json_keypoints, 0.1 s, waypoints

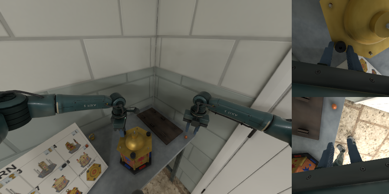R 479 -283 162, 0 0 -100, -48 -88 0, 31. L 499 94 159, 0 -1 -100, -100 4 0, 30. Base. Camera 119 -6 619, 85 -6 -53, -7 -100 0
{"right": {"points": [478.6, -283.0, 282.4, 491.0, -260.3, 162.5, 466.5, -305.0, 162.3]}, "left": {"points": [498.8, 94.9, 279.0, 474.1, 95.2, 158.9, 524.3, 93.2, 159.1]}, "base": [0.0, 0.0, 0.000]}

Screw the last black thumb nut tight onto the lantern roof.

{"right": {"points": [478.7, -282.5, 283.1, 490.8, -259.6, 163.2, 467.0, -304.6, 163.0]}, "left": {"points": [500.2, 94.8, 279.0, 475.6, 87.5, 159.1, 524.0, 100.8, 158.9]}, "base": [0.1, 0.0, 0.000]}
